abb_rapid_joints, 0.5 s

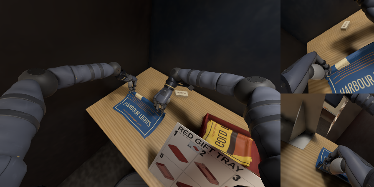R joints 81 27 -107 65 137 -83 -103, 479 -126 885, -22 2 -98, -66 73 16, 0, tips 15 38 125, 22 50 126, 3 52 126, -13 47 121, -27 49 110. L joints 85 20 -109 63 106 -38 -3, 644 49 885, -17 -4 -98, -74 67 10, 0, tips 14 -42 125, 21 -48 125, 2 -52 126, -13 -47 122, -28 -48 110. Torso joints 732. Base. Head 0 49. Camera 128 0 1441, 66 0 -75, 0 -100 0
T_ROB_R: MoveAbsJ [80.7,27.4,-107.3,65.5,137.2,-82.9,-103.3], vmax, fine, tool0;
T_ROB_R: g_MoveTo 0.0;
T_ROB_R: Set_thumb [14.6,38.2,125.2];
T_ROB_R: Set_index [21.6,50.2,125.6];
T_ROB_R: Set_middle [3.1,52.2,125.9];
T_ROB_R: Set_ring [-13.0,47.0,121.3];
T_ROB_R: Set_little [-27.2,49.3,109.7];
T_ROB_L: MoveAbsJ [84.6,19.9,-109.4,62.8,105.5,-37.8,-2.8], vmax, fine, tool0;
T_ROB_L: g_MoveTo 0.0;
T_ROB_L: Set_thumb [14.4,-42.5,124.8];
T_ROB_L: Set_index [21.0,-48.3,125.0];
T_ROB_L: Set_middle [2.4,-51.7,126.5];
T_ROB_L: Set_ring [-12.7,-46.7,121.9];
T_ROB_L: Set_little [-27.9,-48.4,109.7];
Set_torso [732.4];
Set_base [0.0,0.0,0.0];
Set_head [-0.1,48.8];

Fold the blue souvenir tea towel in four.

T_ROB_R: MoveAbsJ [77.3,23.8,-107.7,54.1,134.8,-85.2,-109.5], vmax, fine, tool0;
T_ROB_R: Set_thumb [19.5,76.3,106.0];
T_ROB_R: Set_index [19.2,29.7,116.3];
T_ROB_R: Set_middle [5.0,41.6,120.6];
T_ROB_R: Set_ring [-12.9,47.4,121.6];
T_ROB_R: Set_little [-27.1,49.6,109.7];
T_ROB_L: MoveAbsJ [77.5,12.9,-104.9,49.0,107.6,-36.6,-11.5], vmax, fine, tool0;
T_ROB_L: Set_thumb [19.8,-78.6,105.3];
T_ROB_L: Set_index [18.8,-29.6,116.3];
T_ROB_L: Set_middle [4.8,-39.3,120.0];
T_ROB_L: Set_ring [-12.7,-47.5,121.9];
Set_head [-0.1,49.0];
